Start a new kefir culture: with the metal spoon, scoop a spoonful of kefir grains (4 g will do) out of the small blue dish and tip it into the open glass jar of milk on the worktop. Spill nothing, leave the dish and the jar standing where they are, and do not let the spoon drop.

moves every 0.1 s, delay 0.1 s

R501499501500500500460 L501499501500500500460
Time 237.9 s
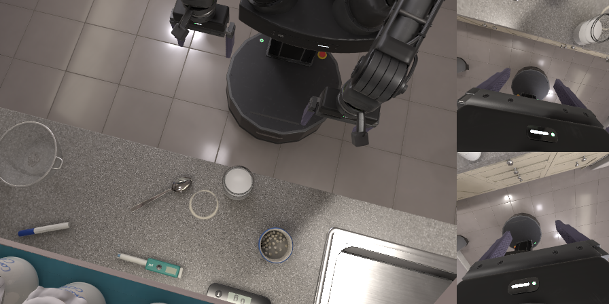C577 R487695359500600500403500524110e503617442 L561694309500600500403500525110e602622383

R498501493498502502460 L503501499499502501460
R492504482495504504460 L507503495497505503460
R488507471492507506460 L511505491495508504460
R485509462490509507460 L515508489494510505460
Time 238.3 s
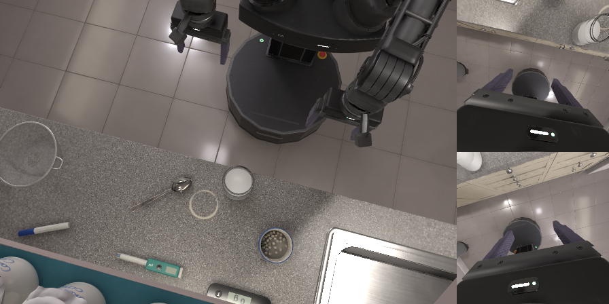C577 R484696353496600496404498529094e502618440 L563695307497600497405498530093e604621384

R481511456488511508460 L519509486493513507460
R478512450487512509460 L521510483492515508460
R478512447487512508465 L523511481491516509466
R478513446488512507500 L523512481490518510500
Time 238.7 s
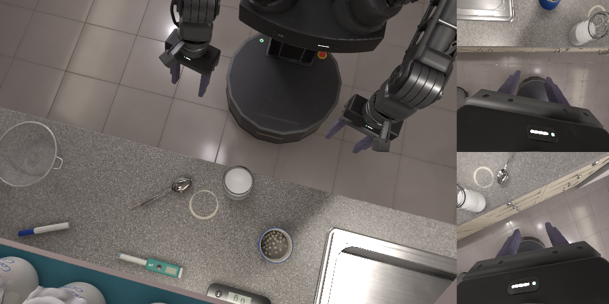C577 R474702330481596479412493548054e489622427 L573701299482597487415492552053e617620385

R478513447489512507500 L525513480489519511500
R478513447489512506500 L526513479489520511500
R478513447490512505500 L526513480489520510500
R478514448491513504500 L525512481489519510500
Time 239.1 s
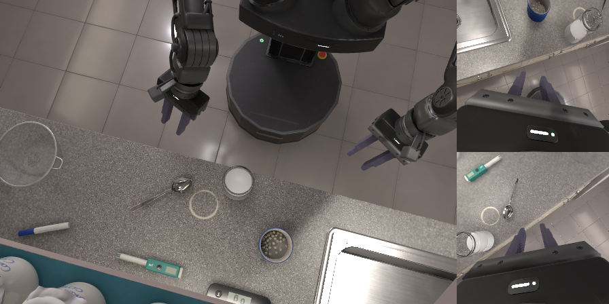C577 R465708309470591471422494562037e482629414 L582706290464591480433490574037e625621383

R478516449492513504500e492531454 L524511481489518510500
R478517450493512503500 L523510483490517509500
R478520452494512503500 L520510486491516508500
R479522453495512503500 L517508488492514507500
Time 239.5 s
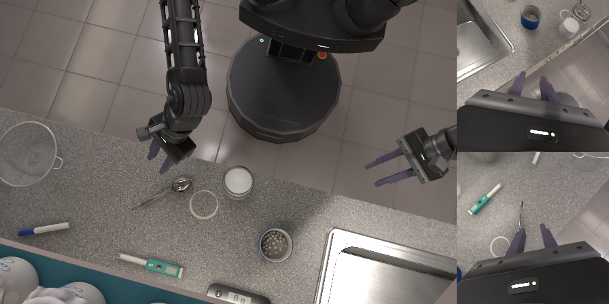C577 R456716286460587470436498577037e478642393 L593712282446581479457494590037e630624376

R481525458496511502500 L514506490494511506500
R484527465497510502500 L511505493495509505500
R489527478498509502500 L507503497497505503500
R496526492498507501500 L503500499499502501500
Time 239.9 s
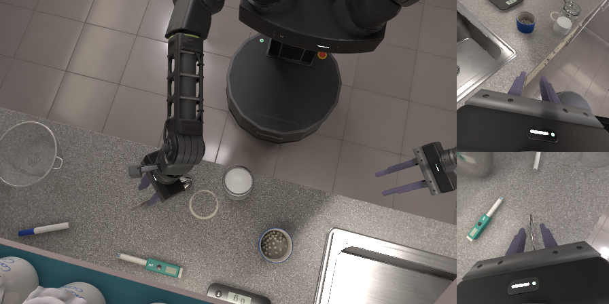C577 R448728269454585474450499586037e485662373 L599715277436575482472499596037e632630368

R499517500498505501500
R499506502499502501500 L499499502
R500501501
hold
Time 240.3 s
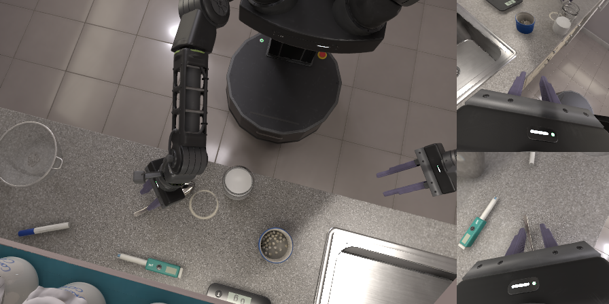C577 R448734268451584475455500589037e488668369 L599715277436574482473499596037e633631367

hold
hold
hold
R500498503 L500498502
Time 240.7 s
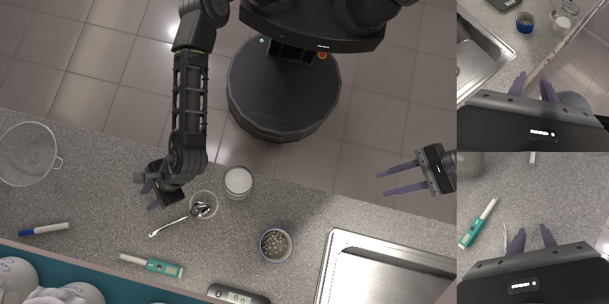C577 R447734268451584475455500589037e488668369 L599715277436574482473499596037e633631367

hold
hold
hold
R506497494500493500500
